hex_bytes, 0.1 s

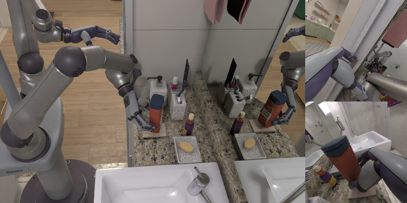R 44 807 688, 80 57 -17, -21 1 -98, 51, tips 16 19 137, 26 86 138, 5 86 138, -11 28 72. L -157 621 920, 80 36 -48, -56 14 -82, 106, tips 17 12 136, 28 -115 137, 6 -116 138, -18 -116 134. Camera 883, 3 71 70, 100 -5 0

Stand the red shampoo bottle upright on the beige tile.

7F47E97EE81C8047EFA71800800800800800800800800800800800800800800800800800800000800800800800800800800800800800800800
